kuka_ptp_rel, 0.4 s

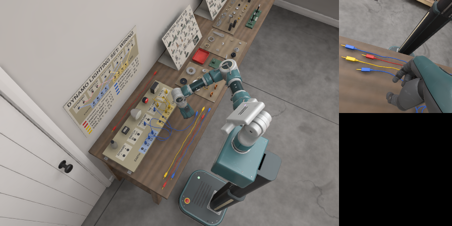R joints 72 57 -102 102 -90 84 66, 391 -270 77, 19 -25 -95, -93 27 -26, 13, tips 15 27 124, 15 66 126, 6 43 74, -10 40 66, -21 39 60. Torso joints 877. Base. Camera 161 444 1482, 21 -41 -89, -87 -49 2

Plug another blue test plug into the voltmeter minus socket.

PTP_REL {A1 -2.16, A2 -10.08, A3 -12.14, A4 -8.53, A5 -7.88, A6 9.43, A7 -3.45}
GRIP(12.3)
SET_torso({t1 -0.9})
